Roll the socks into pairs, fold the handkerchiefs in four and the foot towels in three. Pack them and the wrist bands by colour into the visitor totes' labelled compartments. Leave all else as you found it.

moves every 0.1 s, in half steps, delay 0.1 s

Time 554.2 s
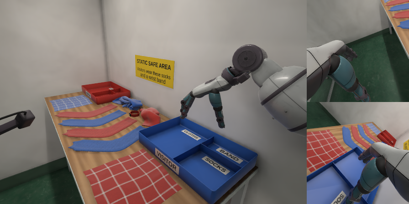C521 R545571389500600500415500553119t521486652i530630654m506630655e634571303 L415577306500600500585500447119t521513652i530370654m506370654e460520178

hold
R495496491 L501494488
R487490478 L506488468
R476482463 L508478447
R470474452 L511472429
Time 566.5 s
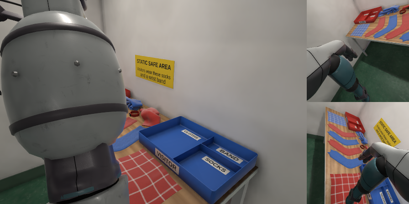C521 R456537353500600500497500600119t521486652i530630654m506630655e487572263 L321537348500600500504500400119t521514652i530370654m506370654e256545251

B505508494
B507510492
B508512490
B510514488
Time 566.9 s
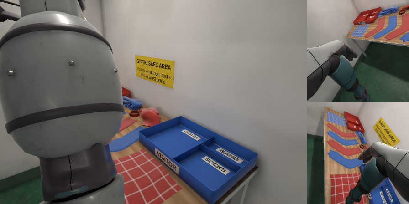C521 R455537354500600500499500600119t521486652i530630654m506630655e484572264 L320537353500600500501500400119t521514652i530370654m506370654e253545256

B511516487
B513518485
B514520483
B515522482
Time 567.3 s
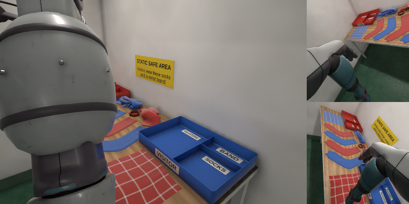C521 R454537357500600500503500600119t521486652i530630654m506630655e479572265 L319537361500600500497500400119t521514652i530370654m506370654e248545267

B516523481
B518525479
B519527477
B520528476
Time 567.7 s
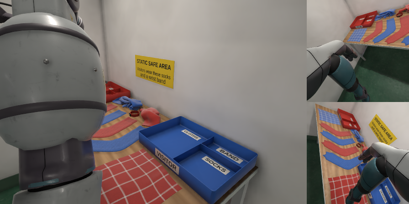C521 R453537360500600500509500600119t521486652i530630654m506630655e472572267 L318537372500600500491500400119t521514652i530370654m506370654e242544283

B521530475
B523531474
B524533472
B524534471
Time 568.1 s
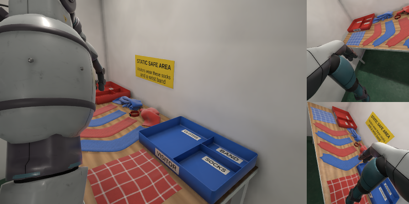C521 R451537364500600500517500599119t521486652i530630654m506630655e464572269 L318537386500600500484500401119t521514652i530370654m506370654e235544303

B525535470
B526536470
B527537469
B528538468
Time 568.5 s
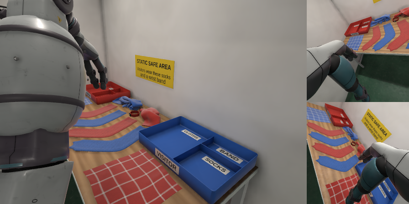C521 R450537368500600500525500597119t521486652i530630654m506630655e454572273 L320537402500600500475500403119t521514652i530370654m506370654e230544327

B528539467
B529540466
B529540466
B529541466
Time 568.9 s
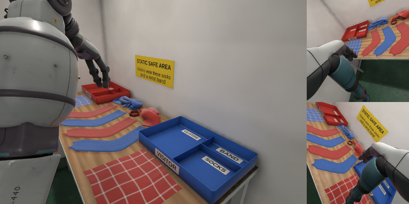C521 R449537374500600500535500594119t521486652i530630654m506630655e444572279 L323537421500600500466500406119t521514652i530370654m506370654e226544355

B529541465
B530541465
B531541465
B531542465
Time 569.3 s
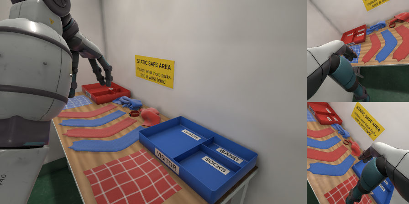C521 R449537379500600500544500590119t521486652i530630654m506630655e435572285 L328537439500600500456500410119t521514652i530370654m506370654e225544383

B530542465
B530541465
B529541465
B529541465
